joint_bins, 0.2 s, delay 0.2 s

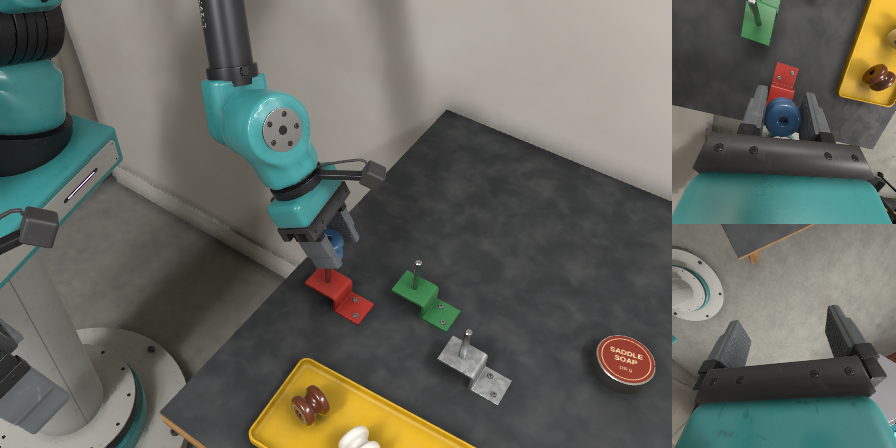R joints -5 5 126 -22 30 130, 500 -303 278, 36 16 -92, 88 -39 28, 94. L joints -13 40 123 -112 23 -69, 634 66 109, 49 -4 -87, -9 -100 -1, 39. Camera 844 -470 773, -25 63 -73, 92 38 2

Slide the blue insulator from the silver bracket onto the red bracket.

128 128 128 128 128 128 255 130 131 128 120 129 135 0
